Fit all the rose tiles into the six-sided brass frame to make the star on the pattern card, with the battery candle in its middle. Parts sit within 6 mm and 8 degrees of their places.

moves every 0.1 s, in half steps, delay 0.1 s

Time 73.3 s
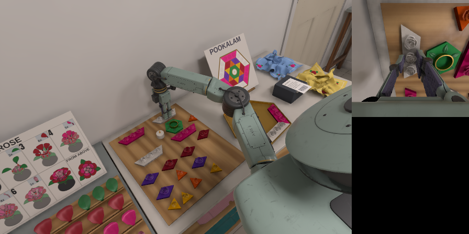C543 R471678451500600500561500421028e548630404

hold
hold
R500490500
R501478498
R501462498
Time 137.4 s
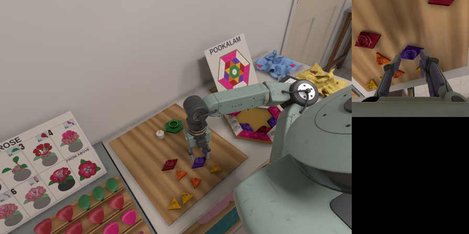C543 R509672377500600500595500531046e597621393

R500526500500500500460
R500516500500500500460
R500508500500500500460
R500502500500500500460
hold
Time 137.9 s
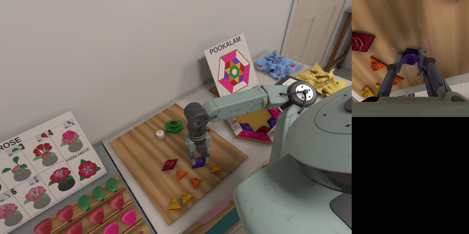C543 R509678377500600500595500531033e598623394

hold
hold
hold
R500490500
R500478500
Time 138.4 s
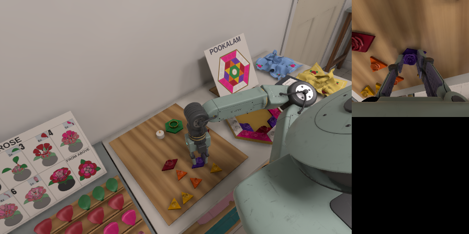C543 R509678377500600500595500531031e598623394

R500462500
R502454501
R513456513500504500500
R529464529500506500500
R546476550500510500500
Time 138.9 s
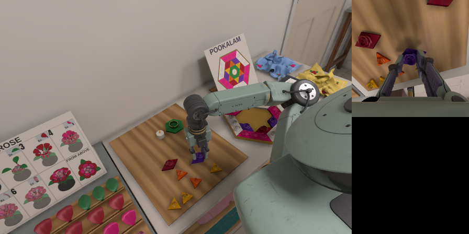C543 R510670377500600500595500531031e599620392

R560484565500512500500
R571494577500514500500
R578498582500514500500e560536473
R580500586501516498500
R580500586501516498500
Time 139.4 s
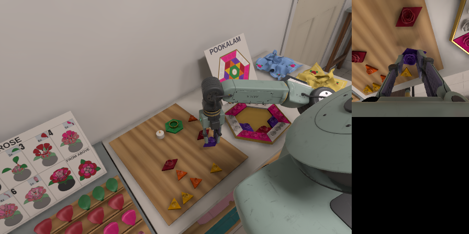C543 R526665394499600500598501520031e614626386

R578500584501514498500e542490456
R580502586501514498500e536486457
R580500586501514498500
R578500584501514498500
R580500586501514498500
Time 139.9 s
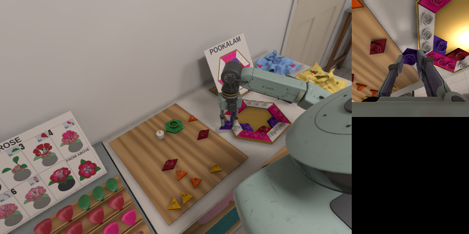C543 R544665414499600499600501508031e624628377

R580500586503516499500
R579502587503516499500e504492491
R577502586501514498500e496476492
R573502578502514497500
R565506571504514498500
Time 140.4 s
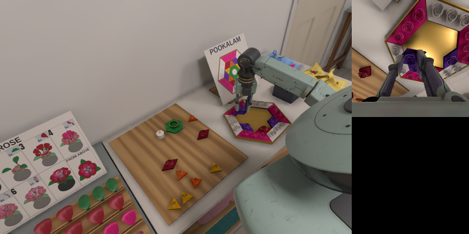C543 R567666438499600499600501493031e626628375

R548516554503512499500
R532522539
R514528522501504498500
R504528508
R499522502
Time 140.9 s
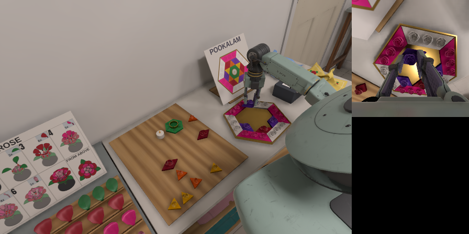C543 R578670451500600499599500485031e625629377

R500512500
hold
hold
hold
R500508500500498500500
R500518500
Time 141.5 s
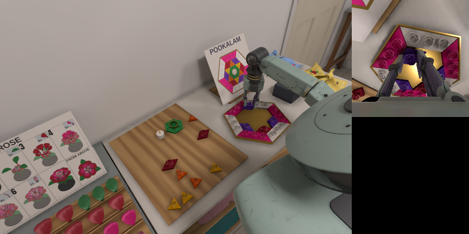C543 R578673451500600500599500485031e626631377

R500522500
R500520500
R499514502
R499510504
R498506503
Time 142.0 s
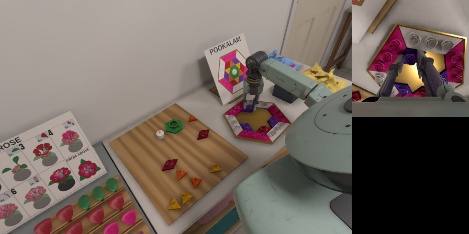C543 R579678451500600500599500485031e627633377

R499504502500500500510
R500502500500500500509
hold
hold
hold
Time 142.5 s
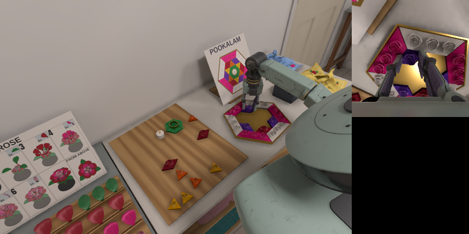C543 R578679451500600500599500485040e627633377

hold
R500478500
R497456498
R484446492500496500500
R469456481500490500506
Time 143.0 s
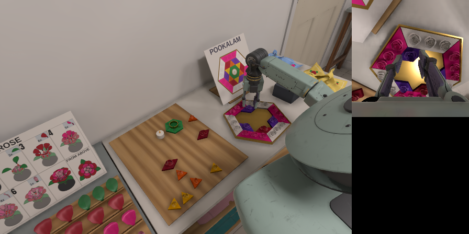C543 R578673451500600500599500486040e626631377

R448470470500484500500
R430480457500480500500
R417492451500478500500
R412498448500478500500
R409500445499478502500
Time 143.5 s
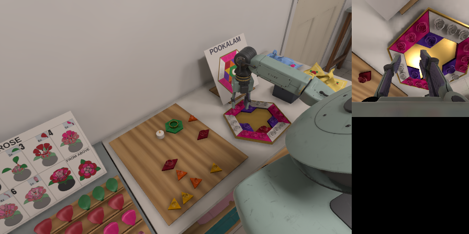C543 R561667441500600500600500502046e623627378

R409500445499478502500
R407500444499478502500
R409500445500478500500
R408500447500478500500
R408500447499478502500e455496535
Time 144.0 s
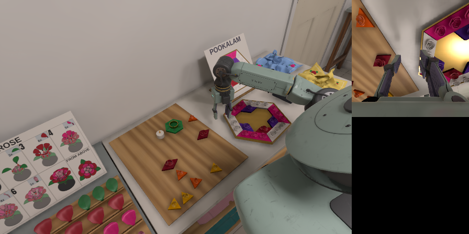C543 R538667427500600501598499522046e616624383

R416500450499478502500e453498533
R427500455499480502500e456498528
R443500466499484502500
R462502477500490500500
R481512489500494500500
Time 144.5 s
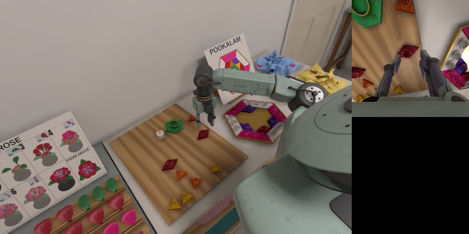C543 R519667416500600500593500538046e605623391

R493522496
R500522500
R500512500
R500504500
hold
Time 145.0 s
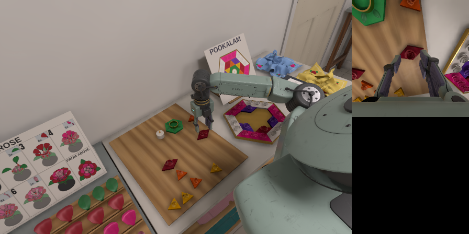C543 R517671415500600500592500539046e603624392

hold
hold
R500518500
R500534500
R500538500
R500528500500500500460
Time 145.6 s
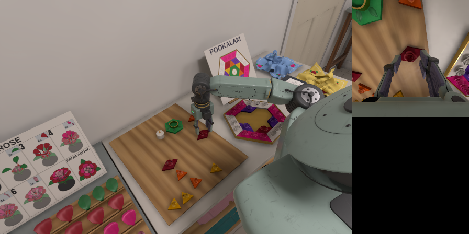C543 R517675415500600500592500539046e604625392

R500516500500500500460
R500508500500500500460
R500502500500500500460
R500500500500500500465
hold
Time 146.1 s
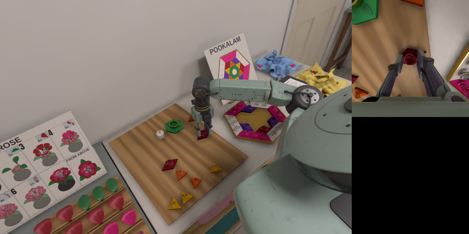C543 R517678415500600500592500539032e604627393

hold
hold
hold
R500490500
R500478500
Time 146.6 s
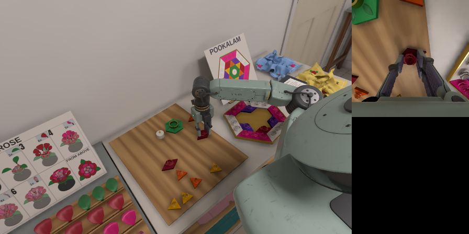C543 R517678415500600500592500539031e604627393

R500462500
R504454501
R517454507500494500500
R535462519500488500500
R559476530498482499500
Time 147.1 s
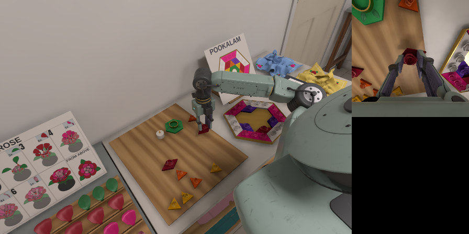C543 R519668416500600501591500542031e604623391

R580486539498476499500
R592494546500472500500
R599498550500472500500
R602500552500472500500e549504460
R604500554501472498500e544498460
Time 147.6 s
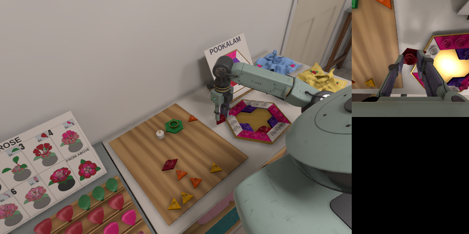C543 R541665427499600500579501561031e616629385

R597502549501474498500e537504467
R583508542501474498500e529496469
R564516531501478498500e520492475
R546522521501486498500
R521528512500494500500
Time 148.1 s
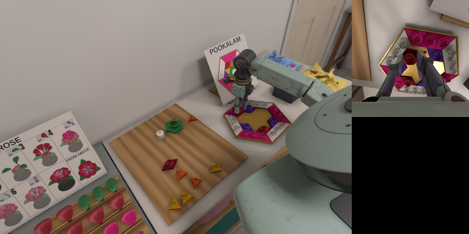C543 R563667438500600500564500577031e625628377

R507530504500498500500
R500522500
R500512500
hold
hold
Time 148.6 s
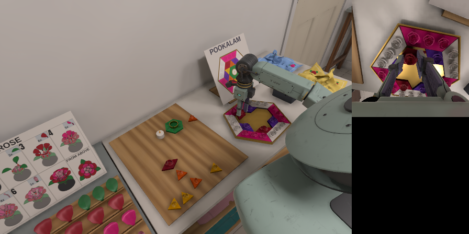C543 R565673439500600500563500578031e627631376

hold
R500508500
R500518500
R500522500
R500520500
R497514501
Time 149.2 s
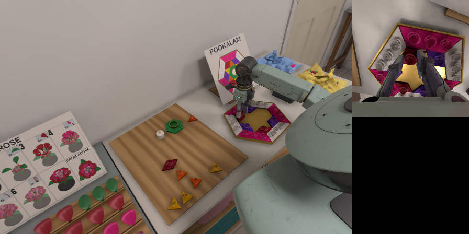C543 R565676439500600500563500578031e627632376

R496510502
R497506501
R498504499500500500510
R500502500500500500509
hold
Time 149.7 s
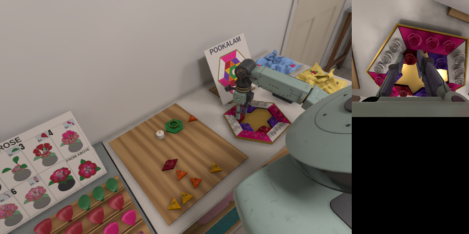C543 R564678439500600500563500578031e627634376

R500500500
hold
hold
hold
R500478500
R498458499
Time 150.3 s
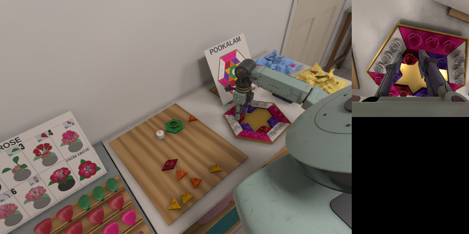C543 R564678439500600500563500578040e627634376

R485450490
R470456477500498500506
R450468464
R435480453500496500500
R422492444
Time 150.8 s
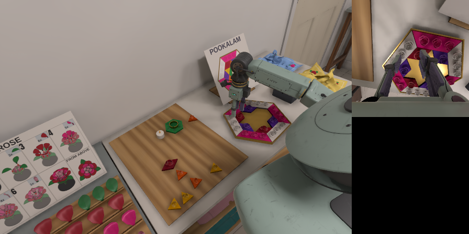C543 R557668433500600500562500578046e625628377

R413496436500496500500
R413500436
R411500435499496502500
R413500436
R411500435499496502500
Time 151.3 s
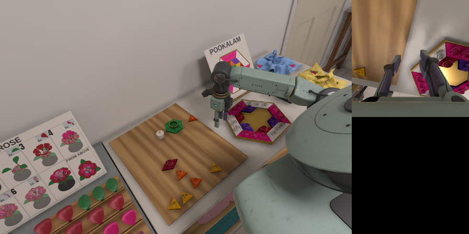C543 R534667417500600500559500581046e617623381

R412500438
R412500438500496500500e438504545
R411500435e430510549
R411502435499496502500e425504543
R411500435e418508543
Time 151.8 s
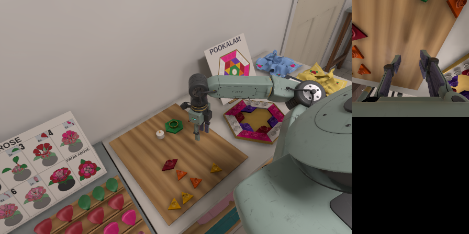C543 R514667402500600501557499582046e602620391

R412500438499496502500e413508540
R410500437e408494529
R416500438500496500500e407496524
R421500442e407512524
R427502448499496502500e414510516
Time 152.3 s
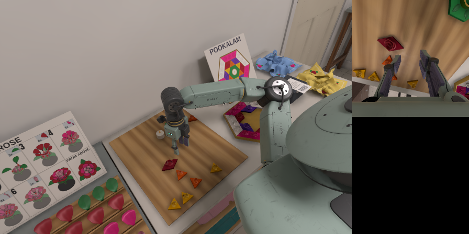C543 R489667384501600501554499584046e579619399

R447500461
R463500473
R482512488
R493524496
R500522500
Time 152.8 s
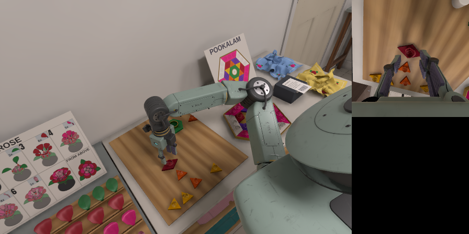C543 R478668376500600500553500585046e564620401

R500512500
hold
hold
hold
R500518500
R500534500
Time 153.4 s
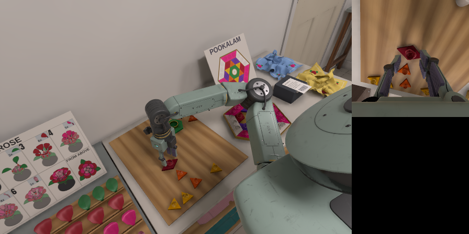C543 R478671376500600500553500585046e564621402

R500538500
R500528500500498500460
R501516498500498500460
R500508500500500500460
R500502500500502500460
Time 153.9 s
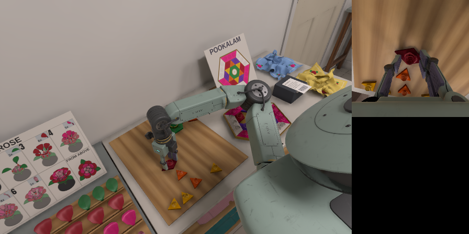C543 R478678376500600500552500585042e564624403

R500500500500500500465
hold
hold
hold
hold
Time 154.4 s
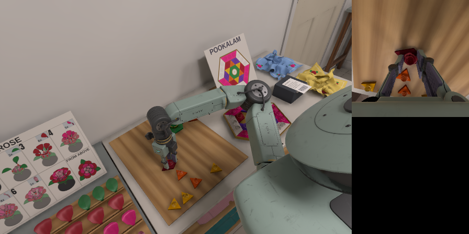C543 R478678376500600500553500585031e564624403

R500490500
R500478500
R500464500
R503454502
R515452510500494500500
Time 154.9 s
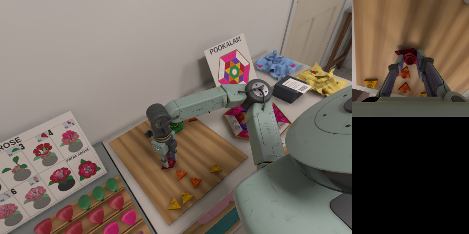C543 R478674376500600500553500585031e564622402

R533462520500484500500
R557476534500474500500
R576486544498466499500
R591494552498462499500e585546502
R597498556501462498500e597532489
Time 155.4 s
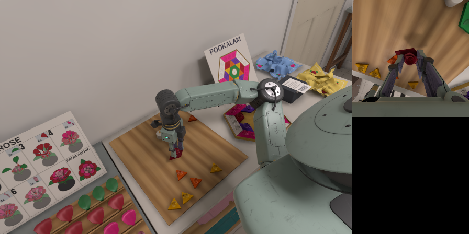C543 R489666382499600500538500593031e575624402

R600500559501462498500e604512471
R600500559501462498500e604494457
R600500559499462497500e597504457
R599500557501462498500e589502451
R599500557501462498500e584494444
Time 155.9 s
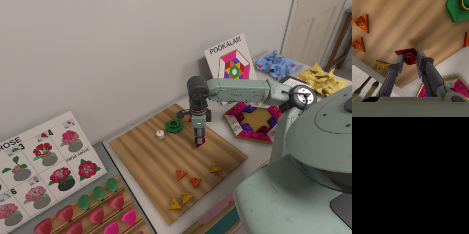C543 R512665396499600500507500600031e602628395

R600500559501462498500e577498444
R597500556500462500500e566500446
R598500559500462500500e559498446
R600498559501462498500e551488443
R599500557501462498500e543502454
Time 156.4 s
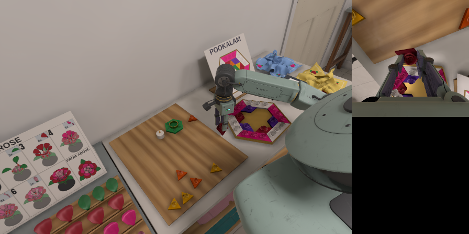C543 R540665412499600500470500596031e622629380

R600500559501462498500e536500457
R600500559501462498500e531500461
R599500557501462498500e526506469
R596500558501462498500e517494471
R598502559501462498500e513494477
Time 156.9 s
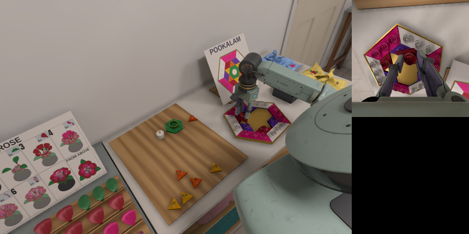C543 R566665427499600500440500580031e631629369

R599500557501462498500e509500487
R591504552500462500500e506494487
R581508548501462498500e502494494
R562514537501470498500
R539522524501480498500
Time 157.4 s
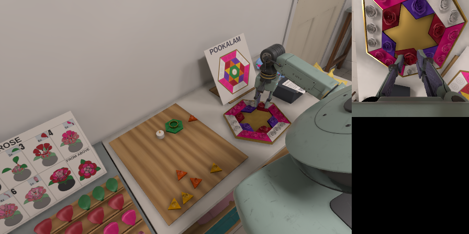C543 R591666441500600499417500556031e633628365

R520528513
R505528506503496499500
R499520502
R500512500500500500500
hold
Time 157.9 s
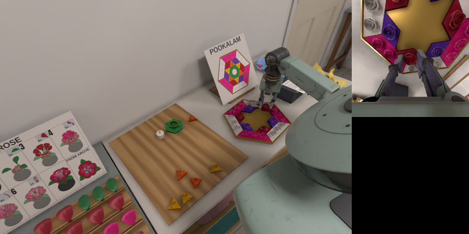C543 R596672445500600500412500548031e635632366

hold
hold
R498508499
R500518500
R500522500
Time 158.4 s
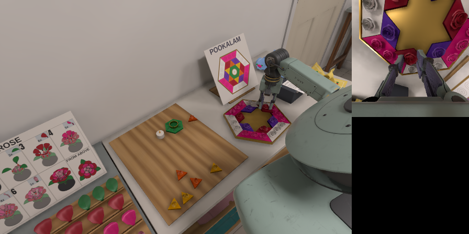C543 R596674445500600500412500548031e635633366

R500520500
R502514501
R503510502
R503506502
R502504501500500500510
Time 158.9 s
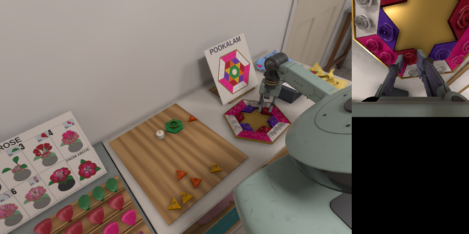C543 R596678445500600500412500548031e636635366

R500502500500500500509
hold
hold
hold
hold
R500478500
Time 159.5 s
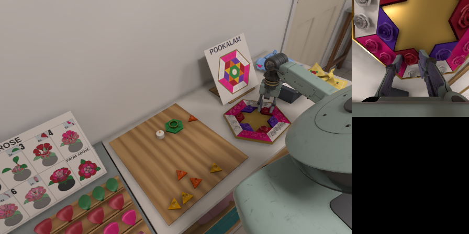C543 R596678445500600500412500548040e636635366

R498458499
R486448488500496500500
R470456477500494500496
R449470461500492500500
R429480447500490500500
